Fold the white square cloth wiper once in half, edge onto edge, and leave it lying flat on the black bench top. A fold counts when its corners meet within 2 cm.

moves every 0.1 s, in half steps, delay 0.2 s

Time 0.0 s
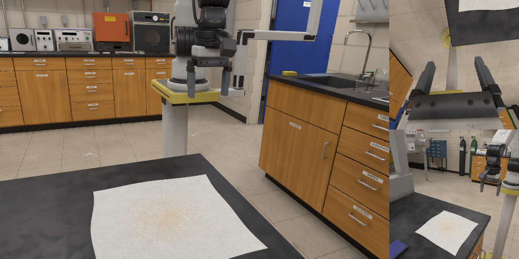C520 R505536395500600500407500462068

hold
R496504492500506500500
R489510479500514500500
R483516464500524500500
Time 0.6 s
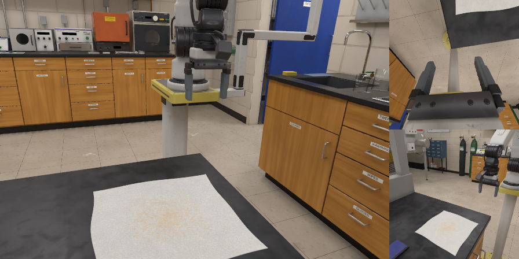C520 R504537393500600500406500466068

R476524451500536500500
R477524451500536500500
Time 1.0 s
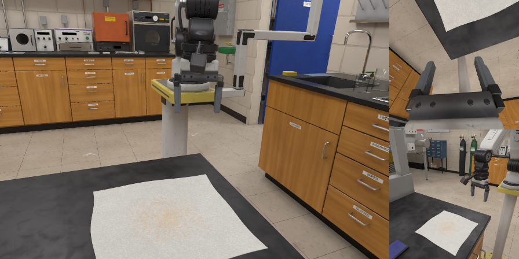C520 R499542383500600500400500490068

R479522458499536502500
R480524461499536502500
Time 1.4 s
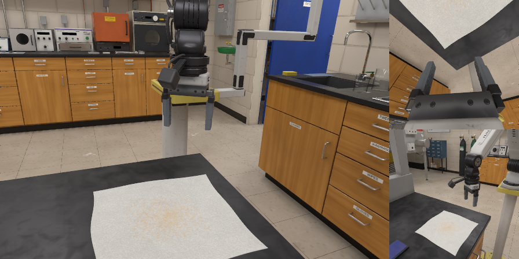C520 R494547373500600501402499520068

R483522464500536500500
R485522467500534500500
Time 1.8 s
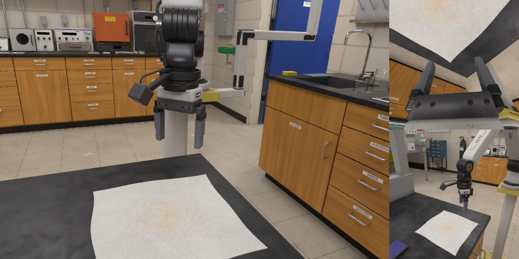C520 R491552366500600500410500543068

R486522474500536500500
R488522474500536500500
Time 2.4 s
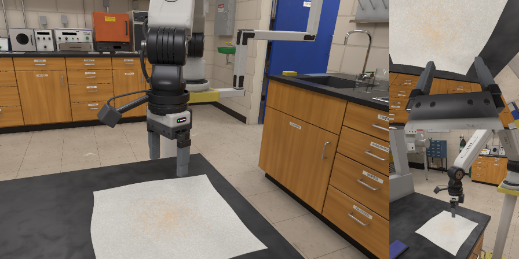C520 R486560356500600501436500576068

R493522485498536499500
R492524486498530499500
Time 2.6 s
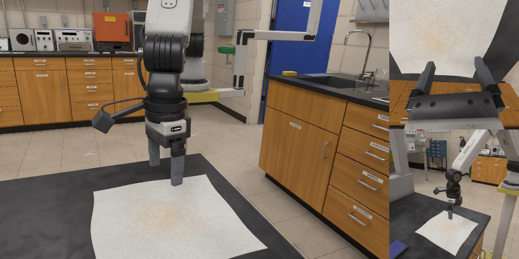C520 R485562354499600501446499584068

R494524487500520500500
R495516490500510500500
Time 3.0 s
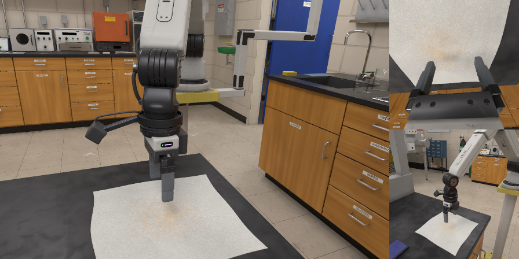C520 R484567351500600500463500593068

hold
hold
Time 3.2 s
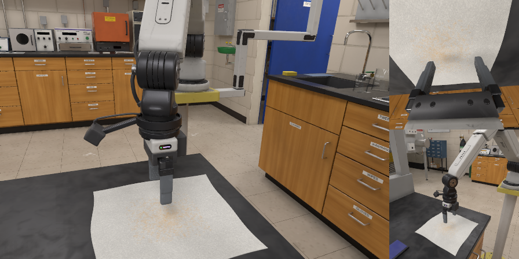C520 R484567351500600500464500593068

R500510500
R499526502
R499538504
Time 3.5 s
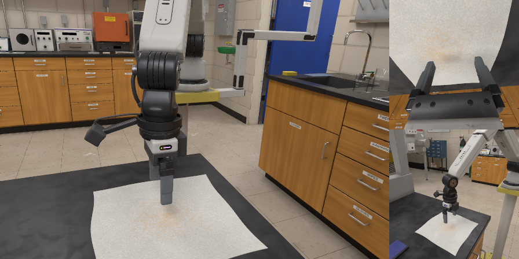C520 R484568351500600500464500593068

R499544502
R499540502
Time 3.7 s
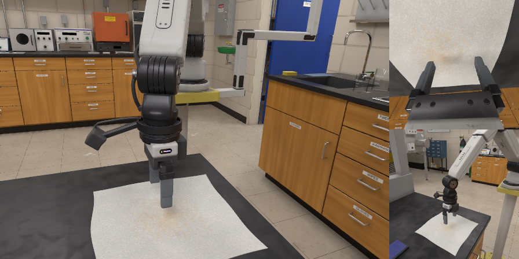C520 R484570351500600500464500593068

R500528500
R501522503
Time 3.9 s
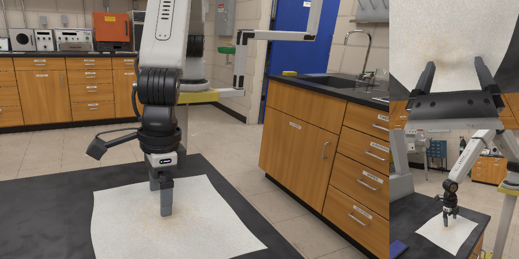C520 R484573351500600500464500593068

R501516503
R501510503
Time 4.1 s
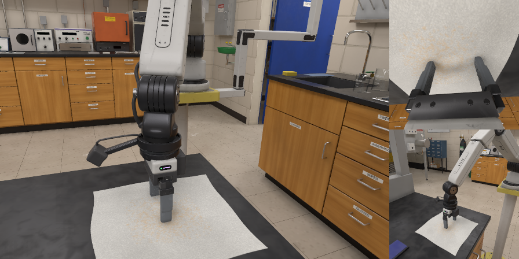C520 R484576351500600500464500593068

R499506502
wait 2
R498506506
R487504519
R473506539
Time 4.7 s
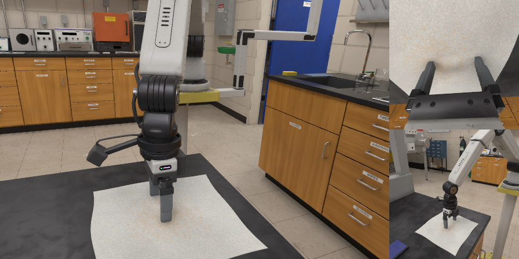C520 R484576351500600500464500593068

R456506563500498500500
R442506583500496500500
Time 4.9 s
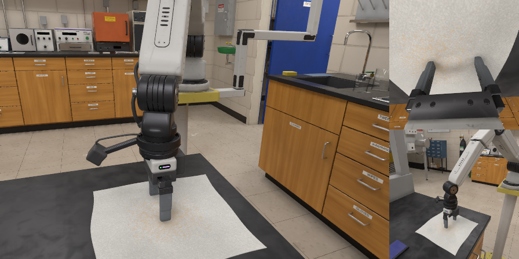C520 R483576353500600500464500593068

R435506591
R438506588500498500500
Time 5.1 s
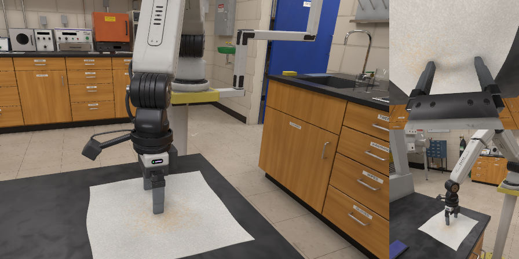C520 R480576356500600500464500593067

R450506573500498500500
R465506553
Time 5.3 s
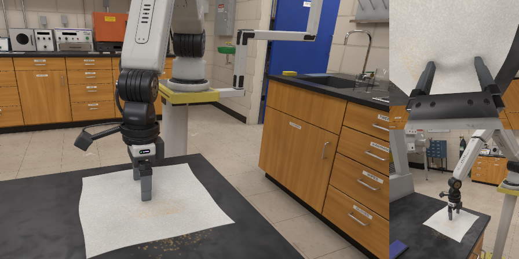C520 R472576367500600500463500593067

R481506529
R493506512
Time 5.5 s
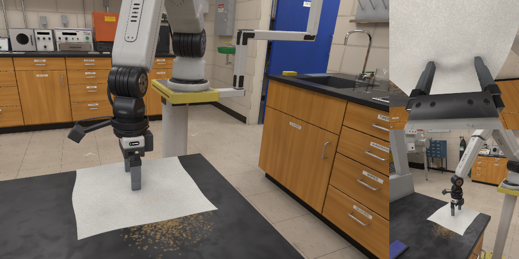C520 R467576373500600500462500593067

hold
hold
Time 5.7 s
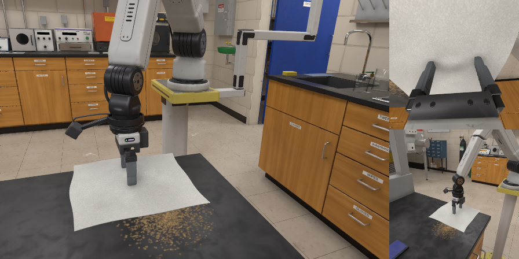C520 R464576378500600500462500592067

R501486513493498495500
R502468522484498492490
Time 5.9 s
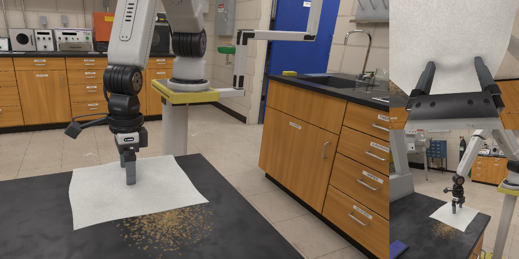C520 R464576378500600500462500592068

R502464530479500492493
R503474537480500491500
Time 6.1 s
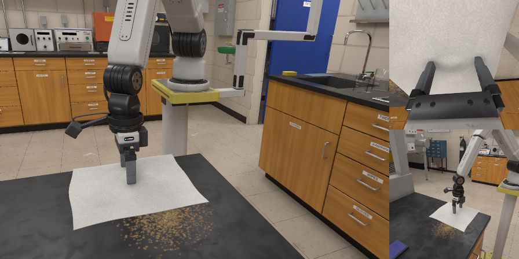C520 R464576379500600500462500592068

R504480542480500491494
R503488537481500493500
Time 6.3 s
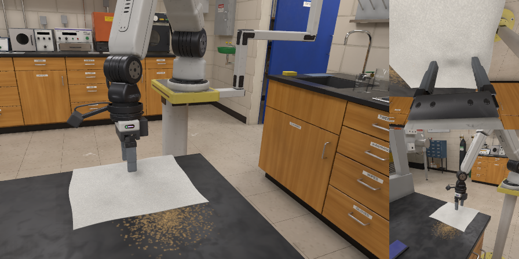C520 R464571382504600491462510592061

R503496531485500494500
R502500529488500493500
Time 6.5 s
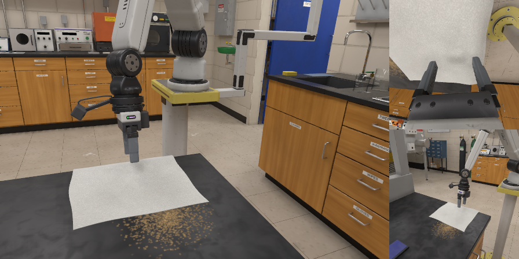C520 R464569387508598484462518591055

R502500529488498493500
R502502529485498494497
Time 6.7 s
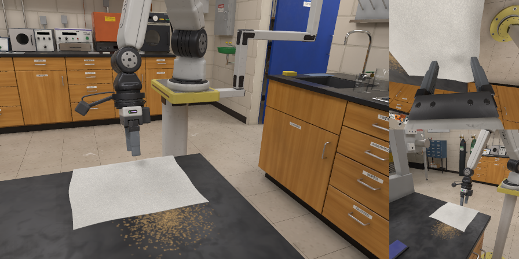C520 R465569390509597479463523590055

R503506527485500494500
R502510522484500492500
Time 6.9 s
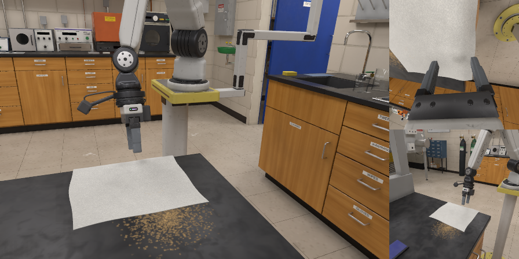C520 R465569393512596473463529588055

R502512522484498492500
R501512522483500494500
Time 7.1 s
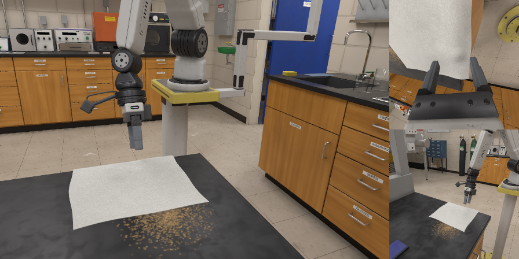C520 R465569396514594468464535587052

R502518518481500493500
R500524513477500492500
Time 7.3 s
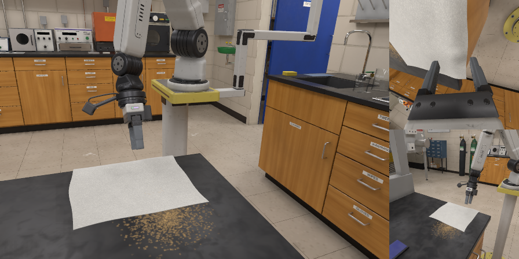C520 R465570399517591462465541584052

R499518508483500494500
R499508502
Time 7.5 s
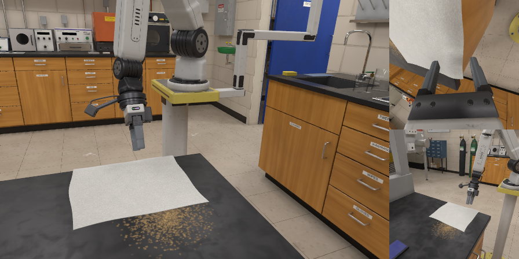C520 R466572401519588456466548581052

hold
hold
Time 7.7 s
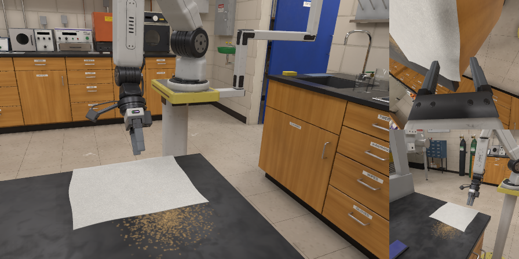C520 R465574402521584450468554578052

R501512496496500499500
R504522489491500497500
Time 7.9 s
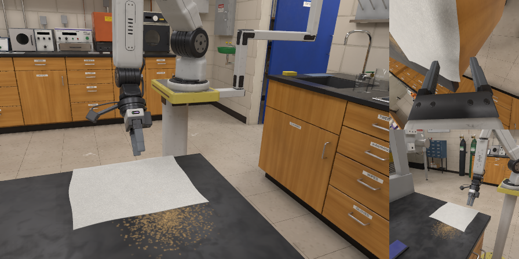C520 R465574401522584450468555577052

R508522477483500494500
R511514470477500492500
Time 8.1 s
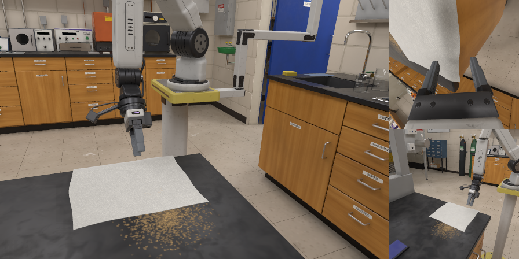C520 R465575401522583449468555577052

R512494473477502492500
R511476476481502493500
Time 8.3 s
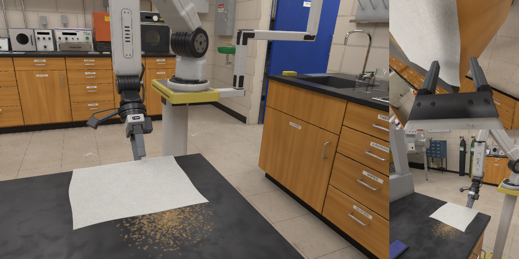C520 R466578399524580444469560574052

R506466483487500495500
R503468492
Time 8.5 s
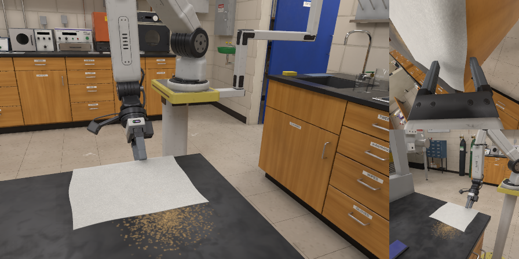C520 R467578396526575439471566570052

R501480498498500499500
hold
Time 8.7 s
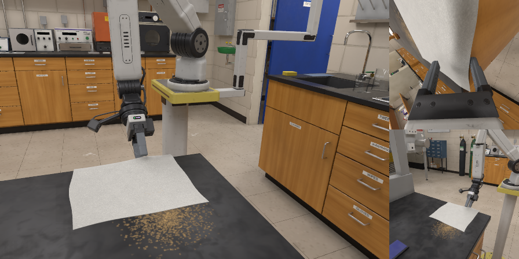C520 R468574394527570434473571565052

hold
R500500500500500500460
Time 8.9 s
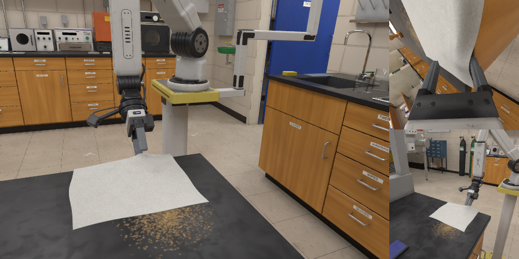C520 R468572394527570434473572564052

R500500500500500500460
R500500500500500500460
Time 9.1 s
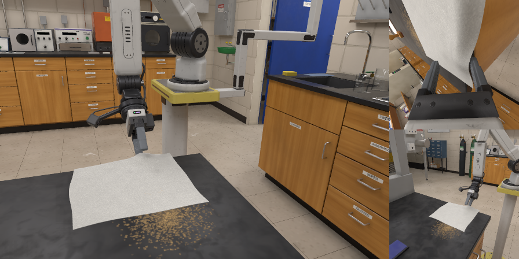C520 R469572394527570434473572564052

R500500500500500500469
hold
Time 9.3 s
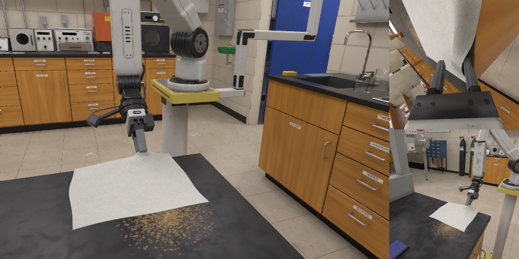C520 R469572394527570434473572564020

hold
hold
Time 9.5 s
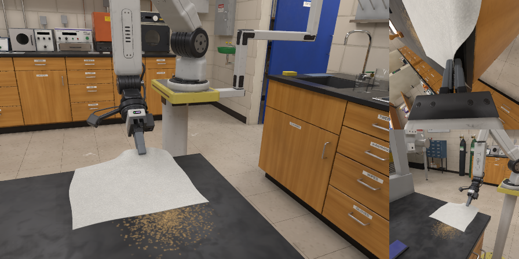C520 R469572394527570434473572564002

hold
hold
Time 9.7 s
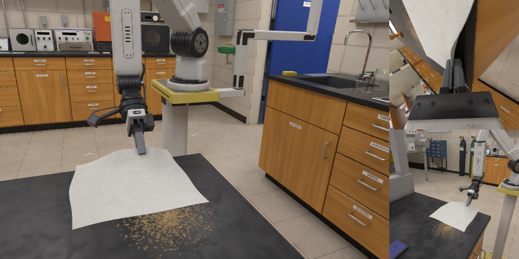C520 R469572394527570434473572564002

R501490498511502504500
R501478496523504508500
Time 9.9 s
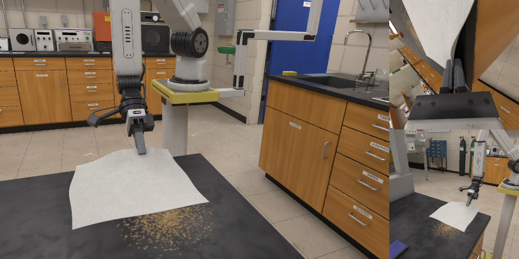C520 R469572394527570434473572564002

R502472494530502511500
R502472494532500512500
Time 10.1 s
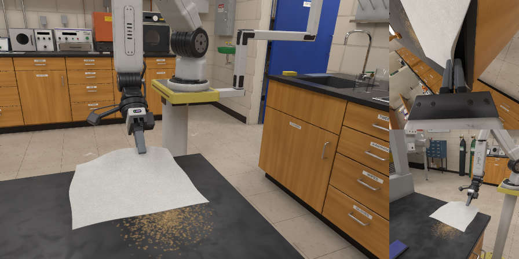C520 R469570393525574437473568568002

R500474494528500510500
R503480492523500508500
